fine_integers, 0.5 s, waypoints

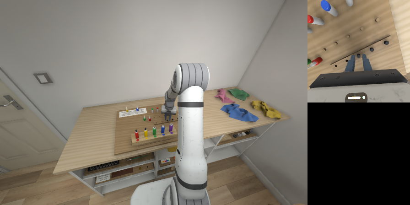R 557 -97 54, 1 0 -100, -35 -94 0, 22. Base. Camera 9 133 679, 77 -16 -62, -20 -98 0
55677,-9748,5393,30905,-5642,127,2236,0,0,0

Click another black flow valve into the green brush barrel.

55595,-9724,4005,30890,-5626,171,36,10,0,3
